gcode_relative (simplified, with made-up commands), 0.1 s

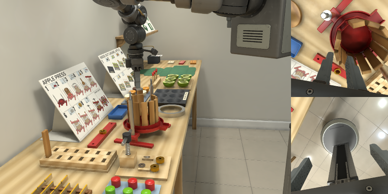R 281 -61 442, 0 0 -100, 0 -100 0, 110. L 495 326 212, 0 0 -100, -90 43 0, 24. Base. Camera -499 947 511, 80 -53 -29, -56 -82 -5

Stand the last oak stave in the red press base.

T2 G91 G1 X-2.1 Y21.7 Z1.4 A0.0 B-0.1 C4.0 S23.9
